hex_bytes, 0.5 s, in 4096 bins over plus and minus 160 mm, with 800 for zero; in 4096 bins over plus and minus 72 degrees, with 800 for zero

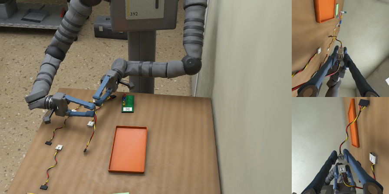R -213 870 989, 97 0 -25, -1 100 -1, 21. L -195 867 1054, -35 4 -93, 0 -100 -4, 23. Camera 971, 1 63 78, 100 -1 0

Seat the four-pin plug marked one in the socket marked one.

7D87EA7F58167FF805E688128007FC800800800E6F
